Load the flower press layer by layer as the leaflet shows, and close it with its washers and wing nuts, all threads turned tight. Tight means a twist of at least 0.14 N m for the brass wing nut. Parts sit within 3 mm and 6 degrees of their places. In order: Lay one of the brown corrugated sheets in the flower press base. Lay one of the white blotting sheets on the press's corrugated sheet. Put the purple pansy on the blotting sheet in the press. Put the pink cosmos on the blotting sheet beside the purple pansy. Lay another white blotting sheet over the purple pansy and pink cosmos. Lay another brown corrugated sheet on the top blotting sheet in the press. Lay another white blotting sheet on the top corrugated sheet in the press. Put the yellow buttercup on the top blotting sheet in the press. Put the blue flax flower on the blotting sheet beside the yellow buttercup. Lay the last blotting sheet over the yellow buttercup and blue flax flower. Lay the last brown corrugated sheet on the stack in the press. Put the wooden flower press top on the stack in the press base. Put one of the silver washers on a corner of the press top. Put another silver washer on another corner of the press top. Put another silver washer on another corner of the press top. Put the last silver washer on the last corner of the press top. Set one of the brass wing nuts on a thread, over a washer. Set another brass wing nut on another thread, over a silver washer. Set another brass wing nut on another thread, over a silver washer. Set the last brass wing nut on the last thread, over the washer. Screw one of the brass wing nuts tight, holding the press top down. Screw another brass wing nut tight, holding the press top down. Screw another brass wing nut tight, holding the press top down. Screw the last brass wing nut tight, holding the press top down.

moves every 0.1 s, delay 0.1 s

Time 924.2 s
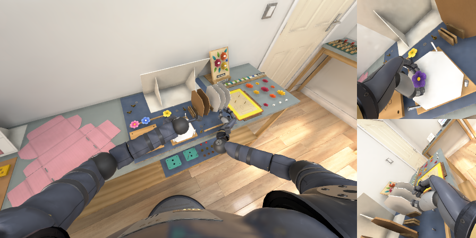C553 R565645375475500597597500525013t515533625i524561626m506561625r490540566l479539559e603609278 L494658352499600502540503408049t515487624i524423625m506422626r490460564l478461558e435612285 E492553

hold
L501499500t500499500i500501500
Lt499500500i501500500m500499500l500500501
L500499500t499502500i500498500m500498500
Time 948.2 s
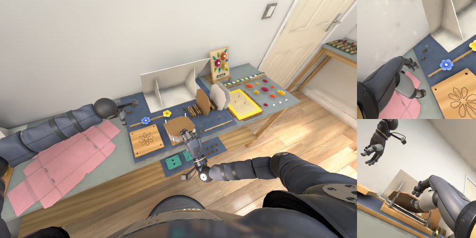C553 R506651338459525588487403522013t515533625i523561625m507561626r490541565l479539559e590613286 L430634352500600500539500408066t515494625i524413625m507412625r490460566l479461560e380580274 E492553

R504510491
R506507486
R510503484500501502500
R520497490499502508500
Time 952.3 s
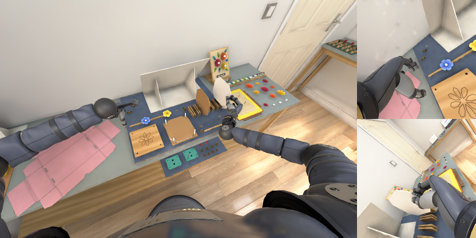C553 R570625384475500597597499525000t515542624i524554625m506553625r490540562l479539556e609597286 L430633352500600500539500408066t515494625i524413625m507412625r490460566l479461560e380580274 E492553

R472455477504496484500e508489500
R460465471506495477500r500500497l500500498e500497503
R454471469506495474500
R452478468506494473500r500501498l500501498
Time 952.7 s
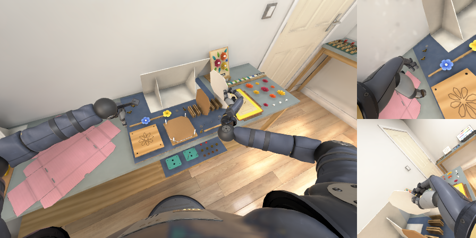C553 R557607374470502595592473529000t515542624i524553625m506553625r490540559l479540554e614591286 L430634352500600500539500408066t515494625i524413625m507412625r490460566l479461560e380580274 E492553

R451487467507493471500
R453499467507493470500e489508506
R456512469507493470500r499501499l500501499e488510506
R459525472507493469500e487512504
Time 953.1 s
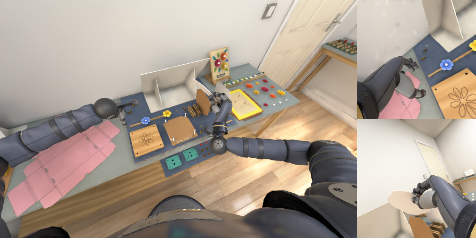C553 R536604360464509593569435533000t515542624i524553625m506553625r490541558l479541552e610594288 L430634352500600500539500408066t515494625i524413625m507412625r490460566l479461560e380580274 E492553

R461536474507493469500e485514503
R463540475507493470500r500501499l500501499e484514503
R463542475506493470500e483514502
R465540476506493471500e484513502
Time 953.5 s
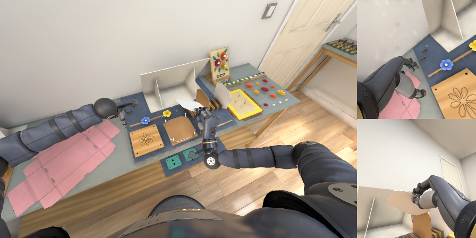C553 R520619348461516591529409529000t515542624i524553625m506553625r490542556l478542551e604600290 L430633352500600500539500408066t515494625i524413625m507412625r490460566l479461560e380580274 E492553

R469536479505494474500e485511502
R476529483504495479500
R483520488503497485500
R490511493501498491500
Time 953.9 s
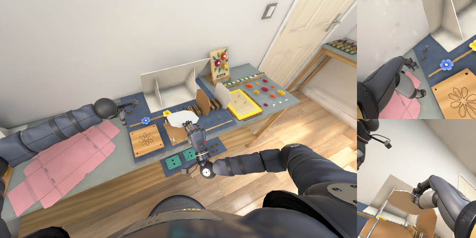C553 R507634339462524589491403522000t515542624i524553625m506553625r490542556l478542551e597606290 L430634352500600500539500408066t515494625i524413625m507412625r490460566l479461560e380580274 E492553

R496504497
hold
R500500500
hold
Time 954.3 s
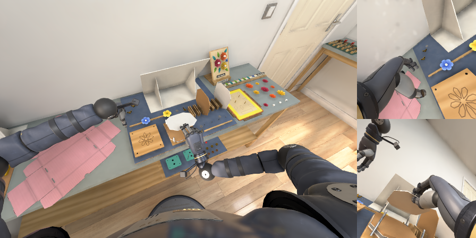C553 R506635339462525589488403523000t515542624i524553625m506553625r490542556l478542551e596606290 L430634352500600500539500408066t515494625i524413625m507412625r490460566l479461560e380580274 E492553

R500505501500499501500
R500514503500497502500
R499520503
R499521503499499501500
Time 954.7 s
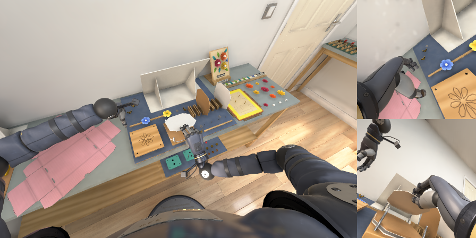C553 R506639340459525588489403522000t515542624i524553625m506553625r490542556l478542551e595607290 L430634352500600500539500408066t515494625i524413625m507412625r490460566l479461560e380580274 E492553

R499515502e491505501
R499507501
hold
R500500500500500500500
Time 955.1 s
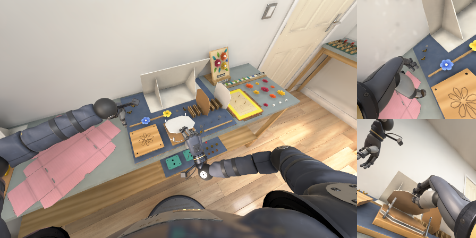C553 R505645340458525587490403523000t515542624i524553625m506553625r490542556l478542551e592609290 L430634352500600500539500408066t515494625i524413625m507412625r490460566l479461560e380580274 E492553

hold
Rt501507498i499496499m500496499r500501500
Rt500499500i500499500m500499500r500500499 L500499500
R500500499t500499500i500501500m500501500r500499500
R501501500t500498500i500503500m500503500r500499500
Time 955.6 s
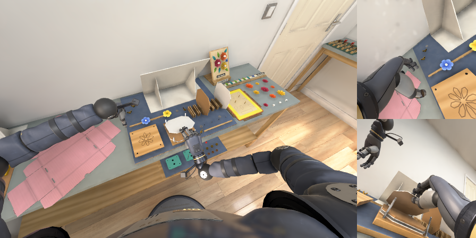C553 R505645340458525587490403523000t515539625i524554626m506554626r490542556l478542551e592609290 L430634352500600500539500408066t515494625i524413625m507412625r490460566l479461560e380580274 E492553

R501503499t500497500i500505500m500504500 L500500500
R501505499t500494500i500506500m500506500r500499502l500499501
R500508498r500501504l501497503
R501511496r500499505l500499504
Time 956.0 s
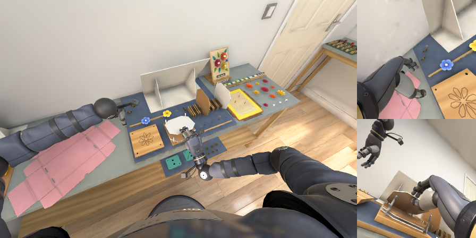C553 R506646340458525587490403523009t515535625i524559626m506559626r490541557l478541551e592610290 L430633352500600500539500408066t515494625i524413625m507412625r490460566l479461560e380580274 E492553

R502513495l500499503 L504502502
R503514495r500499506l501499505 L511504507500501500500
R503513493 L522507514500502500500
R505509489l501500504 L532510521500504500500e524508525
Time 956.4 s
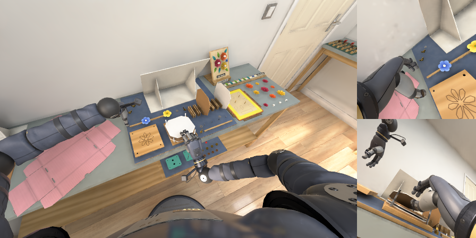C553 R507652338458525587490403523013t515533624i524561626m506561626r490540564l479539557e590612288 L433635354500600500538500408066t515494625i524413625m507412625r490460566l479461560e381581276 E492553

R508506486500500501500 L541514527501505501500e532509530
R511503483500500502500l500500501 L546515530501505501500e539510531
R521500486498502507500 L549516532501506500500e544511530
R535498494496504515500e514497491 L550516532501506500500e547509528
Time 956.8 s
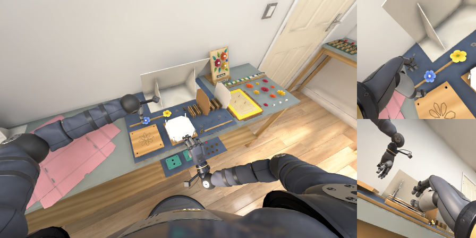C553 R510654332458524587492403523013t515533624i524561626m506561626r490540566l479539560e591613285 L451641366499600500532500405066t515494625i524413625m507412625r490460566l479461560e395584288 E492553

R546497504495505523500e514496491 L550517532502506500500e550507525
R551496515495506527500e514495492 L550516533502506500500
R550495525494507529500e512495495 L545519530501505500500
R547494534493507530500e510494499 L537523524501504500500
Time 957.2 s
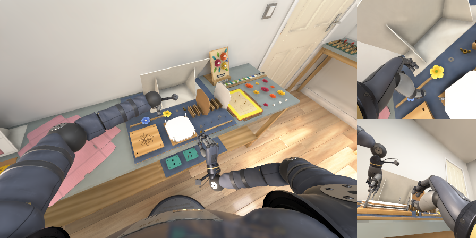C553 R532652337458515589533411531013t515533624i524561626m506561626r490540566l479539560e598611281 L474649382499600501522502403066t515494625i524413625m507412625r490460566l479461560e422588301 E492553

R545494540493507530500e508493501 L525524516501503500500
R543494542494507530500e507493502 L511522507
R542494542494507529500e507492503 L502516502
R542494541493507529500e509491504 L499508500
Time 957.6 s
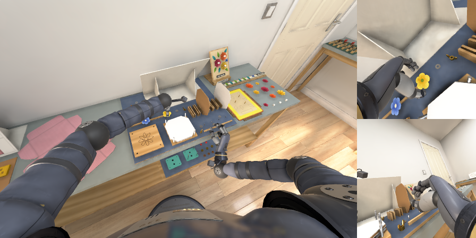C553 R549649352461507592566433533013t515533624i524561626m506561626r490540566l479539560e601609281 L481657386499600502520502402066t515494625i524413625m507412625r490460566l479461560e432590302 E492553

R543494542492507530500e510489504
R543494542493507530500e510488504
R540494539493507528500e509488505
R536495535494506525500e509488505
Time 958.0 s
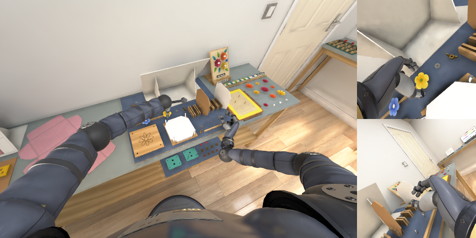C553 R568647370469501595591471530013t515533624i524561626m506561626r490540566l479539560e605604283 L481658386499600502520502402066t515494625i524413625m507412625r490460566l479461560e433590302 E492553

R529496528495505520500
R520497520496504514500
R511498511497502508500
R505499504499501503500
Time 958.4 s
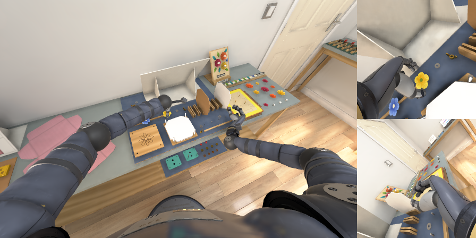C553 R580645381475500597597499525013t515533624i524561626m506561626r490540566l479539560e608600285 L481658386499600502520502402066t515494625i524413625m507412625r490460566l479461560e433590302 E492553

hold
R499500499500500500500
hold
L500503500
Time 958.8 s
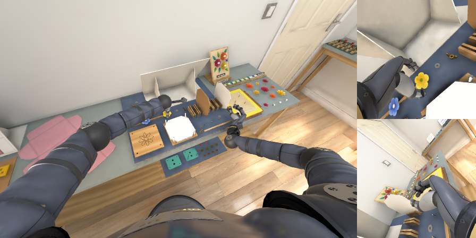C553 R580645382475499597597500525013t515533624i524561626m506561626r490540566l479539560e608600285 L481658386499600502520502402066t515494625i524413625m507412625r490460566l479461560e433590302 E492553

L500507499
L501511499
L500512499
L500509500
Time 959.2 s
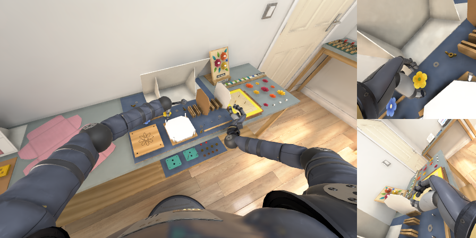C553 R580645382475500597597500525013t515533624i524561626m506561626r490540566l479539560e608600285 L481662386499600502520502402066t515494625i524413625m507412625r490460566l479461560e434592302 E492553

hold
hold
L499501500501500500500
hold
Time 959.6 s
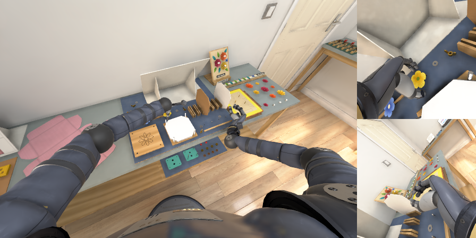C553 R580645382475500597597500525013t515533624i524561626m506561626r490540566l479539560e608600285 L481663386499600502520502402067t515494625i524413625m507412625r490460566l479461560e435592301 E492553

hold
L500500500t500496500i500506500m500505500
L500498500
Li500505500m500505500
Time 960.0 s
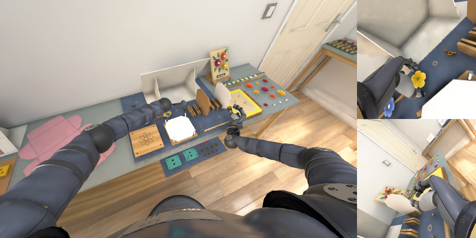C553 R580645382475500597597500525013t515533624i524561626m506561626r490540566l479539560e608600285 L481663386499600503520503402063t515493625i524416625m507415626r490460566l479461560e435592301 E492553

Lt500496500i500505500m500505500
Lt500496500i500505500m500505500
Lt500496500i500505500m500505500
Lt500496500i500505500m500505500
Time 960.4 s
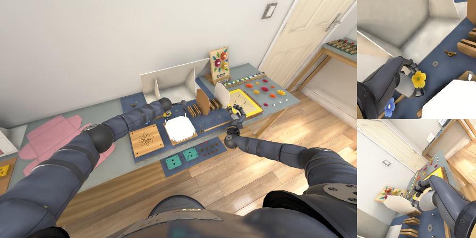C553 R580645381475500597597500525013t515533624i524561626m506561626r490540566l479539560e608600285 L481662386499600503520503402051t515488625i524422625m507421626r490460566l479461560e435592301 E492553

Lt500496500i500505500m500506500
Lt500500499i499500500m500501500
L499498500t500498500r500500499l500500499
L499492500m500500499r500500498l500500498
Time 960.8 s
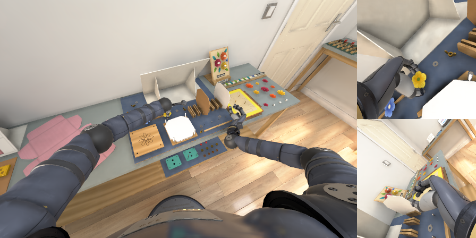C553 R580645381475500597597500525013t515533624i524561626m506561626r490540566l479539560e608600285 L481662386499600503520503402050t515489624i523424625m507424626r490460566l479461560e435592301 E492553

L501483498t500496500i500502500m500502499
L504474491500499500500
L507469481500497500500
L513470467500494500500r500499499e484496499
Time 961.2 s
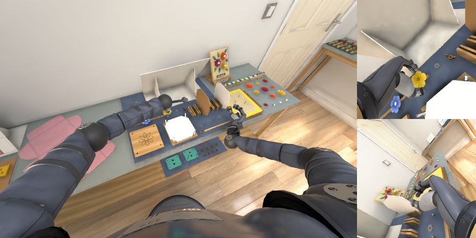C553 R580645381475500597597500525013t515533624i524561626m506561626r490540566l479539560e608600285 L482652382499600503522503402049t515488624i523424626m507424625r491460564l479461558e429590301 E492553

L518475455499492500500l500500499e489500497
L521488447499491500500e497508495
L521501447499490500500e504514492
L517514456499492500500e508517491
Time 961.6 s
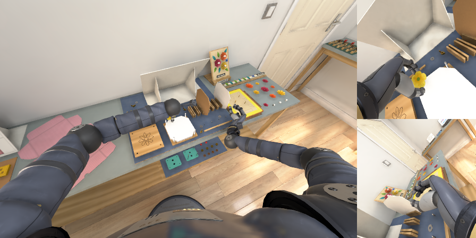C553 R580645382475500597597500525013t515533624i524561626m506561626r490540566l479539560e608600285 L489646364499600503532503405049t515488624i523424626m507424625r491459563l479461557e426591300 E492553

L512521469500494500500e509516491
L507523483
L503519494499499500500
L501511499
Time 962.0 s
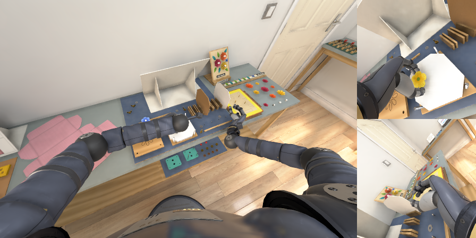C553 R580645382475500597597500525013t515533624i524561626m506561626r490540566l479539560e608600285 L494654353499600503539503408049t515488624i523424626m507424625r491459563l479461557e429598297 E492553

L500504500
hold
hold
Lt500498500m500501500
L500499500t500499500i500501500
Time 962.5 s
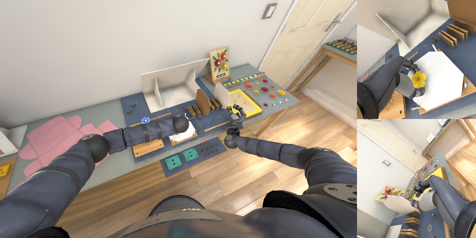C553 R580645382475500597597500525013t515533624i524561626m506561626r490540566l479539560e608600285 L494656353499600502539503408049t515488624i523424626m507424625r491459563l479461557e430599296 E492553

Lt500501500i500499500m500499500
L500498500t500502500i500498500m500498500
Lt500503500i500496500m500497500
L499497500t500504500i500496500m500496500
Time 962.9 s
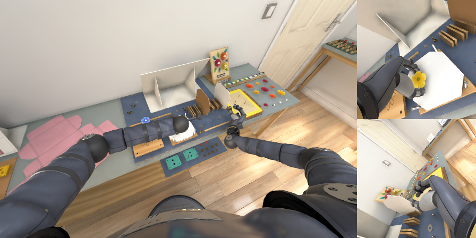C553 R580645381475500597597500525013t515533624i524561626m506561626r490540566l479539560e608600285 L494655353499600502539503408052t515489624i523423626m507422625r491459563l479461557e430599296 E492553

L499491500t500506500i500491500m500491500r500500501l500500501
L499482500t500503500r500500502l500500502
L492475503500498500500
L482472507500495500500
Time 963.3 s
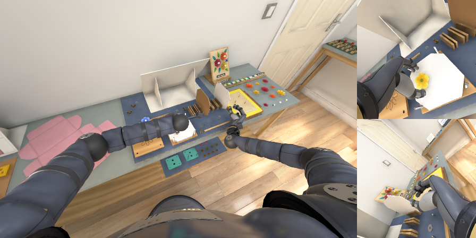C553 R580645381475500597597500525013t515533624i524561626m506561626r490540566l479539560e608600285 L494651353499600503539503408065t515494625i523414626m507414625r491459564l479461558e429598297 E492553

L467478514500491500500r499501501e481487504
L452487520500487500500l500500501
L445497523500486500500
L444504523500486500500
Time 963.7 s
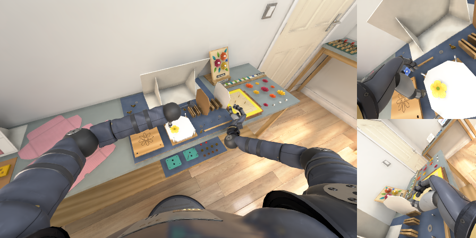C553 R580645382475500597597500525013t515533624i524561626m506561626r490540566l479539560e608600285 L480642359499600503551503414066t515494624i523413626m507413625r490460566l478461559e421593298 E492553

L446512522500486500500e483497495
L450519521500486500500e488499496
L459525518500488500500e495503496
L469528513500492500500
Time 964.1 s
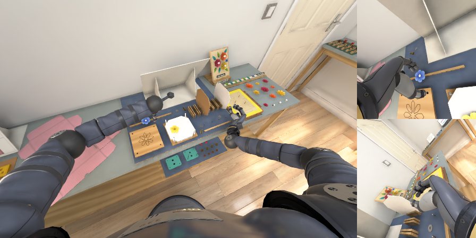C553 R580645382475500597597500525013t515533624i524561626m506561626r490540566l479539560e608600285 L457647368499600502567502426066t515494624i523413626m507413625r490460566l478461560e414592295 E492553

L483525507501496501500
L494519502501498501500
L500510500
L500503500500500500500
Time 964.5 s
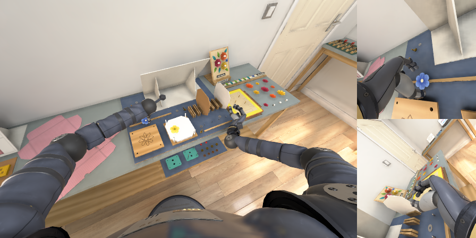C553 R580645381475500597597500525013t515533624i524561626m506561626r490540566l479539560e609600285 L449657372498600502573503432066t515494624i523413626m507413625r490460566l478461560e415595294 E492553

hold
hold
L500505499500498500500
L500510498500497500500
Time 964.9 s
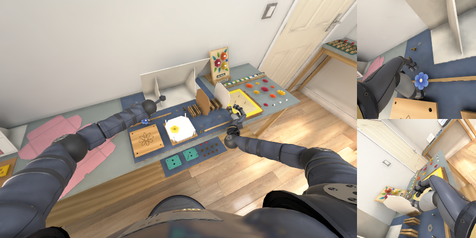C553 R580645382475500597597500525013t515533624i524561626m506561626r490540566l479539560e608600285 L449659372498600502574503433066t515494624i523413626m507413625r490460566l478461560e416596294 E492553

L501512499500497500500
L500510500
L500506500
hold
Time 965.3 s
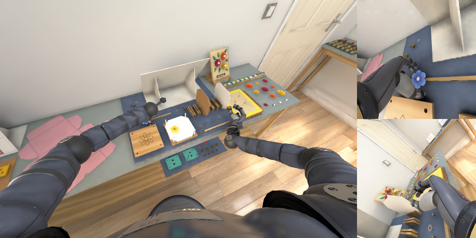C553 R580645381475500597597500525013t515533624i524561626m506561626r490540566l479539560e608600285 L449663371498600502576503435066t515494624i523413626m507413625r490460566l478461560e417597293 E492553

hold
Lt500499500
Lt500496500i500503500m500504500
L500499500t500495500i500504500m500505500
L499498500i500504500m500505500
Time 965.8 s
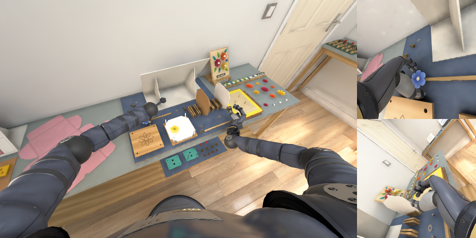C553 R580645382475500597597500525013t515533624i524561626m506561626r490540566l479539560e608600285 L449663372498600502576502435063t515493624i523415626m507415625r490460566l478461560e418597293 E492553

L499498500t500495500i500504500m500505500
Lt500496500i500505500m500505500
L500499500t500496500i500505500m500505500
Lt500496500i500505500m500505500
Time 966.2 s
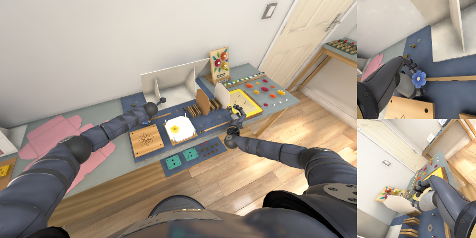C553 R580645381475500597597500525013t515533624i524561626m506561626r490540566l479539560e608600285 L449663371498600502576503435051t515487624i523420626m507422625r490460566l478461560e417597293 E492553

Lt500496500i500505500m500505500
Lt500501500i500505500m500500499
Lt500498500i500501500m500501500r500500499l501500499
L500498500i500499500m500501500
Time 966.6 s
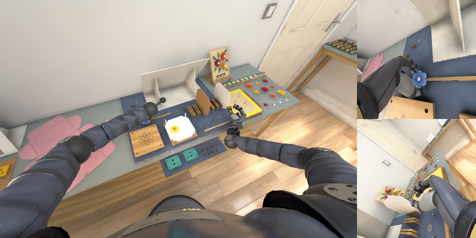C553 R580645381475500597597500525013t515533624i524561626m506561626r490540566l479539560e608600285 L449662371498600502576503435049t515488625i524424626m507424625r490460566l479461560e417597293 E492553

L500492500m500501500r500499498l500500498
L501484499
L509476497e496491505
L521471494
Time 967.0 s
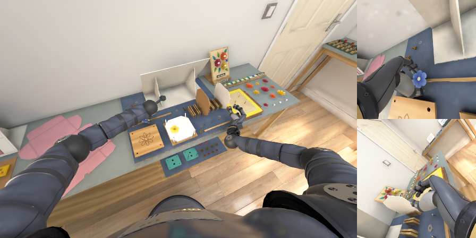C553 R580645381475500597597500525013t515533624i524561626m506561626r490540566l479539560e608600285 L449658371498600502576503435048t515487625i524423626m507424626r490459564l478461558e416596294 E492553

L536472489500501500500
L549476485
L556482485500504500500e529498510
L558488487500509500500e530498509
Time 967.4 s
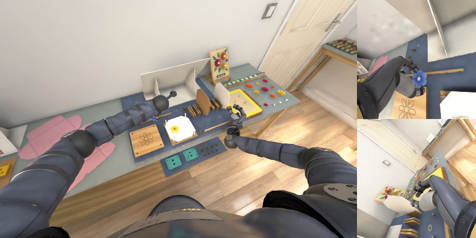C553 R580645382475500597597500525013t515533624i524561626m506561626r490540566l479539560e608600285 L466646366498600502575503434048t515487625i524423626m507424626r490459564l478461558e421594297 E492553

L558496488500515500500e530499508
L558502490499520500500
L558506492500523500500
L557509492500523500500
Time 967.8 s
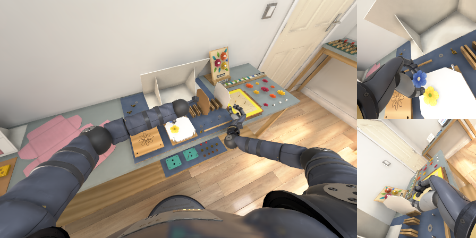C553 R580645381475500597597500525013t515533624i524561626m506561626r490540566l479539560e608600285 L491645362498600502557503418048t515487625i524423626m507424626r490459564l478461558e434594300 E492553

L547515493500519500500
L533519496500514500500e518502499
L516520498500508499500
L505517499
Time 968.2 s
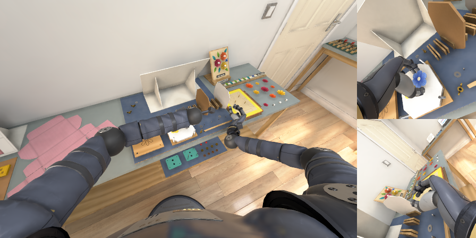C553 R580645381475500597597500525013t515533624i524561626m506561626r490540566l479539560e608600285 L509652359498600502534503406048t515487625i524423626m507424626r490459564l478461558e444595300 E492553

L499511499
hold
hold
hold
